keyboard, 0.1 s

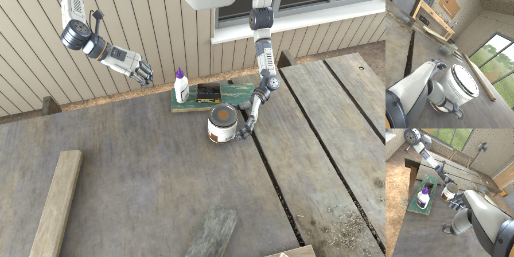R -207 594 592, 11 98 16, 98 -8 -20, 50, tips 15 14 125, 21 79 126, 4 79 125, -12 80 121, -28 82 109. L 101 775 531, -96 18 -21, -22 0 98, 96, tips 15 20 117, 21 -118 114, 4 -122 113, -13 -126 108, -30 -122 88. Camera 1572, -4 84 54, 100 5 0

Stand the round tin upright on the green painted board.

L> a9 f2 s2 thumb 0 2 -1 index 0 -1 -1
